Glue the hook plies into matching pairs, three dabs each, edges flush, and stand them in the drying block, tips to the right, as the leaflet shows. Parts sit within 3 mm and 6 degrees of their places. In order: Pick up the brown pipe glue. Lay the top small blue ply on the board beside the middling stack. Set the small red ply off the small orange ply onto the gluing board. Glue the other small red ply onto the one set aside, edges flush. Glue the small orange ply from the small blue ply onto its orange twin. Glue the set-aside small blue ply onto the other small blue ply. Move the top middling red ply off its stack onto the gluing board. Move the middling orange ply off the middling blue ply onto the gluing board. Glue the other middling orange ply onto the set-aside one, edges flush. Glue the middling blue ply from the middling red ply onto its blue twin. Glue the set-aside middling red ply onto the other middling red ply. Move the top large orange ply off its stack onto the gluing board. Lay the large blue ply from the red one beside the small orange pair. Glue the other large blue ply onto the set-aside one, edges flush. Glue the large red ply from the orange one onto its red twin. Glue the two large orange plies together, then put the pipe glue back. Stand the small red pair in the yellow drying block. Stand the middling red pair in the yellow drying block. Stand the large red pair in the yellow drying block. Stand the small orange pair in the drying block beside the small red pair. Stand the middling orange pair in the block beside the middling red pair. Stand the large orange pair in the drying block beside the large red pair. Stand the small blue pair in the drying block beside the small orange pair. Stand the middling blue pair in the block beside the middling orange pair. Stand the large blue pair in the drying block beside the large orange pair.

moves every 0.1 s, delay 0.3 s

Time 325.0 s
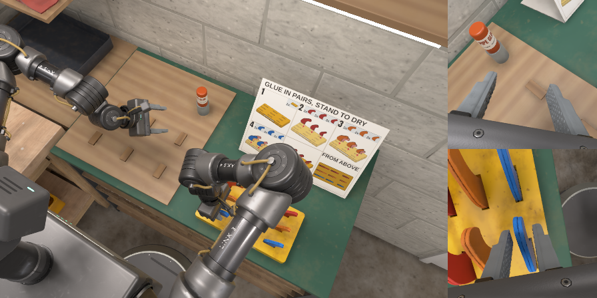C564 R507758322522597489454500411028e537654314 L459733394562569537508542409063e366661400

hold
R500493500
R501484500500500500540 L500500500
R505470498500500500540
R510461496500500500540
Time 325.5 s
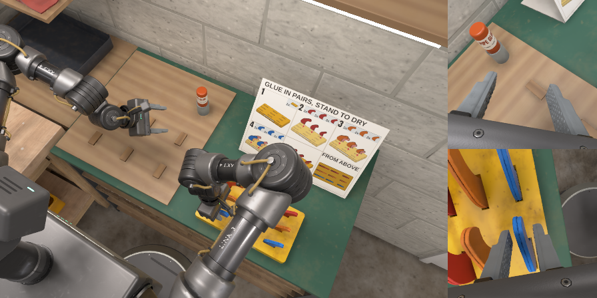C564 R507758322522597488454500411028e537653314 L459733394562569537508542409063e366661400

R519456494500500500533e512460470
R526456492e515462464
R531458491e517465459
R533460490e512463457
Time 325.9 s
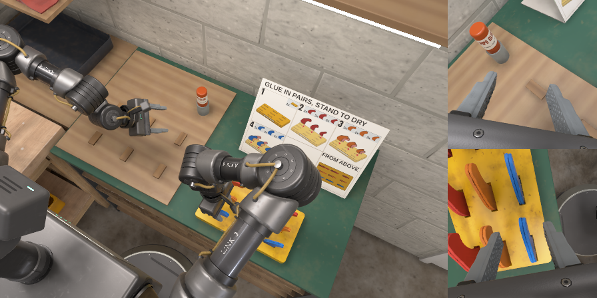C564 R510744320522597489454500411066e540641306 L459733394562569537508542409063e366661400

R534461490e509464455
R533461490
R529465491
R525470492
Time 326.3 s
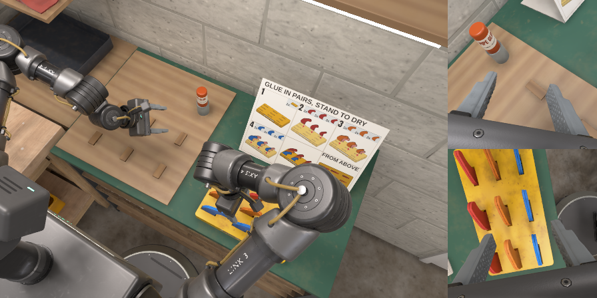C564 R523727317521597489454500411071e546626289 L459733394562569537508542409063e366661400

R518479495
R512487497
R506494499
hold
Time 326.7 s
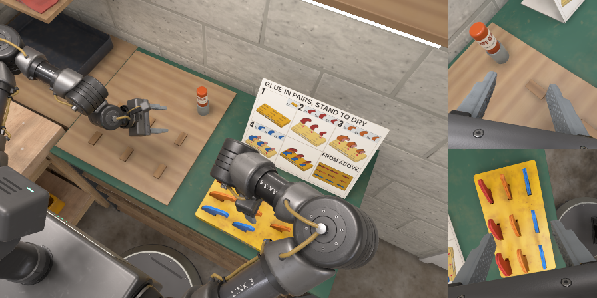C564 R533715314521597489454500411071e549621276 L459733394562569537508542409063e366661400

R500499500
hold
hold
hold
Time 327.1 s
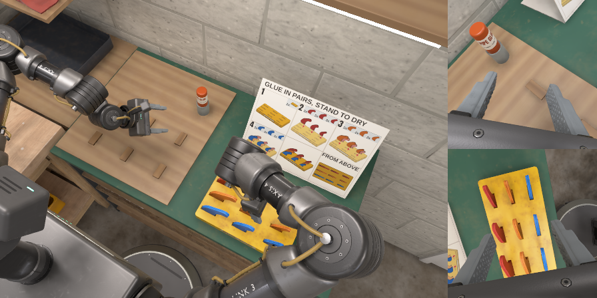C564 R535714314522597488454500411071e549620274 L459733394562569537508542409063e366661400

hold
hold
hold
hold
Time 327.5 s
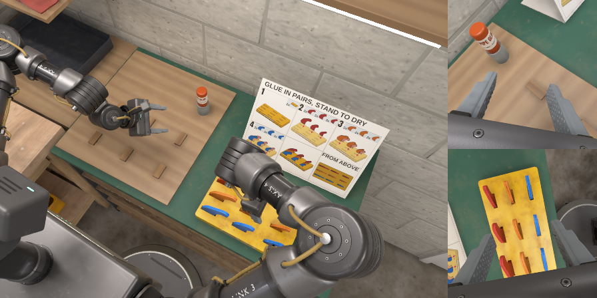C564 R535714314522597488454500411071e549620274 L459733394562569537508542409063e366661400

hold
hold
hold
hold
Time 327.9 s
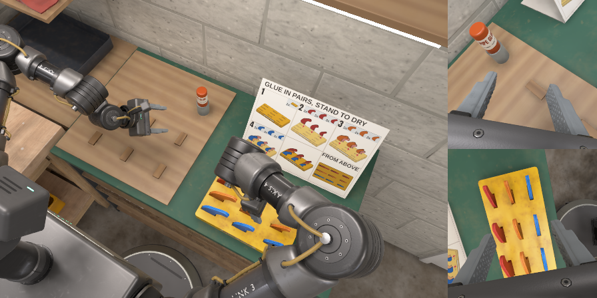C564 R535714314522597488454500411071e549620274 L459733394562569537508542409063e366661400

done
